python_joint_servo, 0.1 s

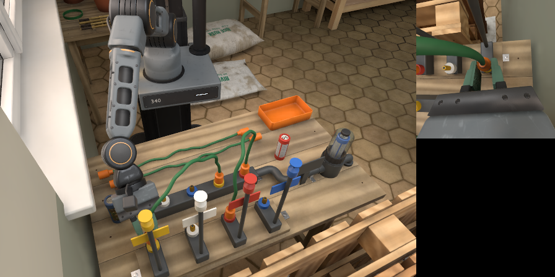R joints 16 50 79 65 24 -87, 715 -122 109, 69 18 -70, 26 -97 1, 23. Torso joints 464. Base. Camera 1049 -69 752, -66 17 -73, 23 97 1
arm.servo_j([0.287, 0.868, 1.375, 1.136, 0.415, -1.514])
arm.gripper.move(0.023)
torso.move(0.464)
base.move(0.000, 0.000, 0.000)

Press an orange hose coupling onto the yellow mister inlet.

arm.servo_j([0.285, 0.887, 1.375, 1.173, 0.406, -1.553])
arm.gripper.move(0.000)
